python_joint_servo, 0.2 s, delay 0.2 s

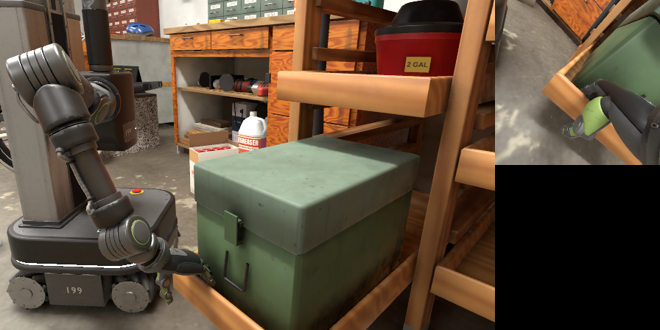R joints 152 64 -36 98 30 -37 -137, 347 -357 46, 5 6 -100, 70 71 8, 64, tips 16 11 113, 25 92 112, 7 90 114, -11 90 111, -28 91 94. Torso joints 227. Camera 492 -954 511, -2 95 -30, 100 3 2
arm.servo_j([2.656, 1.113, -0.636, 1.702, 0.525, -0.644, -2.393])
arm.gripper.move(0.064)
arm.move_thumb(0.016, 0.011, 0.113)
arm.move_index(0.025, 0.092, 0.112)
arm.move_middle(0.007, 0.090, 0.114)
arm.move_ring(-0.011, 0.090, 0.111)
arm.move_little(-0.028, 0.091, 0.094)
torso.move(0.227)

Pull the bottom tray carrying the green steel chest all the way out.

arm.servo_j([2.677, 1.098, -0.669, 1.704, 0.532, -0.661, -2.395])
arm.gripper.move(0.065)
arm.move_thumb(0.016, 0.003, 0.113)
arm.move_index(0.023, 0.080, 0.113)
arm.move_middle(0.007, 0.097, 0.114)
arm.move_ring(-0.011, 0.097, 0.111)
arm.move_little(-0.029, 0.092, 0.094)
